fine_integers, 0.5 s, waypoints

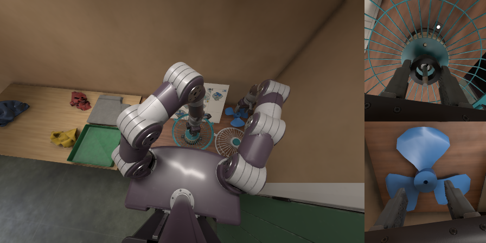R 539 -368 84, 0 0 -100, -16 99 0, 63. L 312 -24 134, 0 0 -100, -94 -34 0, 48. Base. Camera 5 6 866, 45 6 -89, 13 -99 0
53918,-36801,8360,2456,-31277,-29,6295,31234,-2365,13375,25696,-18060,-6,4764,0,0,0

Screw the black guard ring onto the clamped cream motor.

53928,-36802,8350,2454,-31276,-20,6295,31201,-2270,11420,25697,-18056,11,3747,6,-2,-1
